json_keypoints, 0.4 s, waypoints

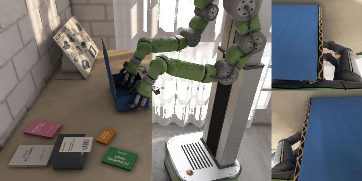R 523 -104 13, 53 2 -85, -1 100 1, 20, tips 18 -18 131, 18 18 130, -18 18 131, -18 -18 130. L 519 132 28, 56 0 -83, 1 100 1, 5, tips 18 11 129, 18 -10 128, -18 -10 129, -18 11 129. Base. Camera 698 1084 754, -17 -82 -55, -98 22 -2
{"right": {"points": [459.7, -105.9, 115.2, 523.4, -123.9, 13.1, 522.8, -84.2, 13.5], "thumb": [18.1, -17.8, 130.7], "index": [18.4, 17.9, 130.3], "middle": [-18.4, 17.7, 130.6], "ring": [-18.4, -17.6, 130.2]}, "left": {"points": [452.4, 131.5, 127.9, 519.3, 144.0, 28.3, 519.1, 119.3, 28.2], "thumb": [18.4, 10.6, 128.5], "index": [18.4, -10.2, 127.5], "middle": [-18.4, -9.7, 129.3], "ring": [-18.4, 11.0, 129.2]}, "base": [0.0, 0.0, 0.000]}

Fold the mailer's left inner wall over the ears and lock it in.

{"right": {"points": [454.6, -106.4, 97.5, 521.9, -125.8, -1.8, 521.7, -86.4, -1.9], "thumb": [18.1, -17.9, 129.9], "index": [18.4, 17.9, 131.0], "middle": [-18.4, 18.0, 130.8], "ring": [-18.4, -17.9, 130.4]}, "left": {"points": [454.7, 131.5, 123.2, 521.4, 141.5, 23.4, 521.3, 121.1, 23.4], "thumb": [18.4, 0.0, 121.0], "index": [18.4, 4.0, 117.0], "middle": [-18.4, 15.3, 112.8], "ring": [-18.4, -9.3, 113.2]}, "base": [0.0, 0.1, 0.001]}
